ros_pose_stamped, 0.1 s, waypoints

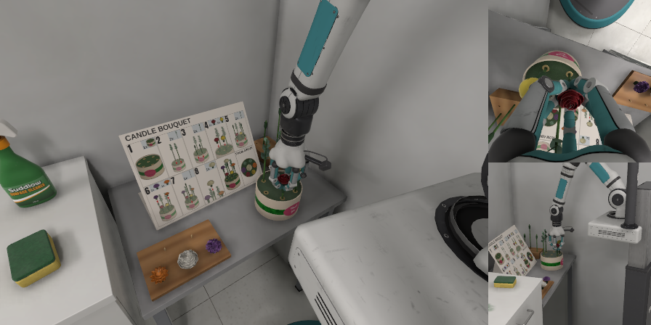R 458 42 148, 0 0 -100, 38 92 0, 10, tips 0 -12 146, 12 -4 147, 8 11 146, -8 10 147, -12 -4 146. Camera 20 334 628, 73 -27 -62, -33 -94 2
pose: {position: {x: 0.4581, y: 0.0424, z: 0.1483}, orientation: {x: 0.195, y: 0.981, z: 0.001, w: 0.001}}
gripper: {position: 0.0097}
thumb: {thumb_x: 0.0000, thumb_y: -0.0123, thumb_z: 0.1458}
index: {index_x: 0.0121, index_y: -0.0040, index_z: 0.1470}
middle: {middle_x: 0.0078, middle_y: 0.0108, middle_z: 0.1457}
ring: {ring_x: -0.0080, ring_y: 0.0102, ring_z: 0.1466}
little: {little_x: -0.0120, little_y: -0.0039, little_z: 0.1463}

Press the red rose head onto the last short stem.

pose: {position: {x: 0.4585, y: 0.0424, z: 0.1476}, orientation: {x: 0.193, y: 0.981, z: 0.001, w: 0.004}}
gripper: {position: 0.0106}
thumb: {thumb_x: 0.0000, thumb_y: -0.0130, thumb_z: 0.1458}
index: {index_x: 0.0129, index_y: -0.0039, index_z: 0.1469}
middle: {middle_x: 0.0079, middle_y: 0.0119, middle_z: 0.1458}
ring: {ring_x: -0.0079, ring_y: 0.0110, ring_z: 0.1465}
little: {little_x: -0.0127, little_y: -0.0038, little_z: 0.1462}
